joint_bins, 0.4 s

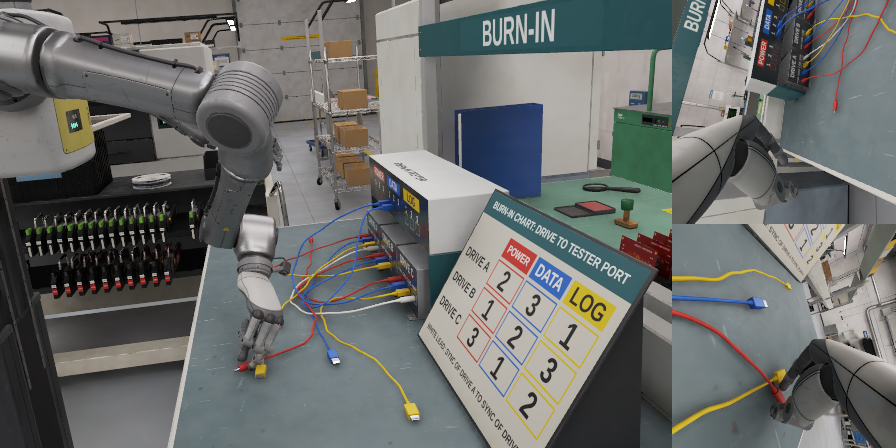R joints 73 34 -123 111 72 -89 159, 408 -259 19, -46 -21 -86, 42 -91 0, 10, tips 15 32 135, 16 69 136, 7 47 80, -11 44 71. L joints -18 88 -18 113 16 -20 22, 509 587 206, 34 46 -82, -80 59 0, 15, tips 15 -29 134, 17 -72 135, 7 -47 80, -11 -43 71. Torso joints 908. Base. Camera 458 -1206 523, 12 95 -28, 99 -15 -7

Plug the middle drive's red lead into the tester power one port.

124 131 129 124 124 128 124 39 128 125 127 128 132 128 128 128 128 128 128 128 129 128 127 128 128 127 128 37 128 128 128 128 128 128 128 128 128 128 128 128 129 128 128 128
